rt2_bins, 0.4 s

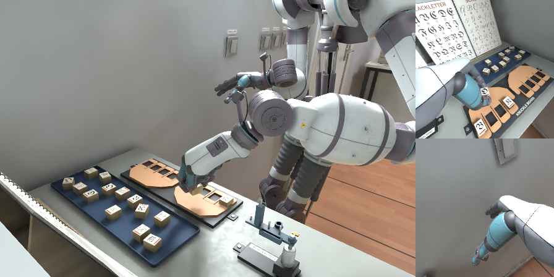R 335 -85 145, 82 -3 -58, -4 -100 0, 119, tips 21 -14 152, 30 130 154, 6 130 155. L 549 426 74, 9 -39 -92, -94 -33 5, 12, tips 21 -36 153, 23 -81 154, 9 -56 78. Base. Camera 684 1030 474, -23 -88 -41, -97 23 4

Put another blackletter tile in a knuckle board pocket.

0 128 128 128 128 128 128 0 128 128 128 128 128 128 128 128 128 108 103 123 131 134 175 255 128 128 128 128 128 128 128 128 128 128 128 128
